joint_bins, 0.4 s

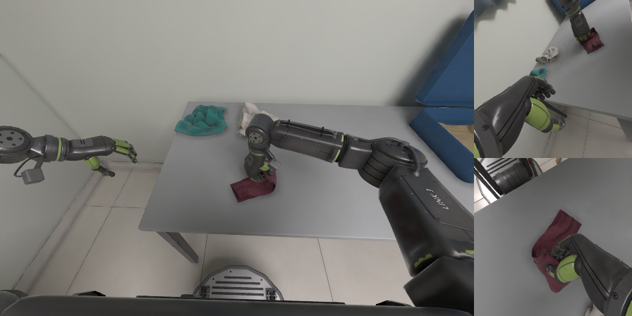R joints 74 21 -86 90 72 -91 -39, 458 -98 810, 20 -62 -76, -23 72 -65, 7, tips 15 38 122, 21 60 124, 4 61 124, -13 57 122, -28 59 109. L joints 49 91 -60 104 128 -45 -57, 419 373 899, 12 -16 -98, -63 75 -20, 60, tips 15 -10 125, 21 -84 126, 4 -84 125, -12 -85 121, -28 -87 109. Torso joints 367. Base. Head 1 50. Camera 99 4 1332, 64 2 -77, 3 -100 0

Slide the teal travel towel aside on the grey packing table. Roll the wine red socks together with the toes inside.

132 108 114 124 114 112 142 0 128 128 128 128 128 128 128 128 128 128 128 128 128 128 128 128 128 128 128 128 128 128 160 128 128 128 128 128 128 128 128 128 128 128 128 128 128 128 128 128 128 128 128 128
